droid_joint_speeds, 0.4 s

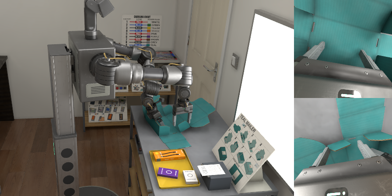R joints 84 4 -114 70 -64 2 65, 570 -81 874, 3 0 -100, -100 -4 -3, 88. L joints 77 -4 -125 95 -64 -43 14, 480 33 818, 48 2 -88, 4 -100 0, 110. Torso joints 820. Base. Camera -245 -1581 1821, 33 84 -43, 94 -34 5

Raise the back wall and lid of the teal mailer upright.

[0.06, 0.12, 0.03, 0.49, -0.03, -0.15, 0.31, 0.21, 0.00, 0.00, 0.00, -0.01, 0.01, 0.00, -0.01, 0.00, 0.001, 0.000, 0.000, 0.000]
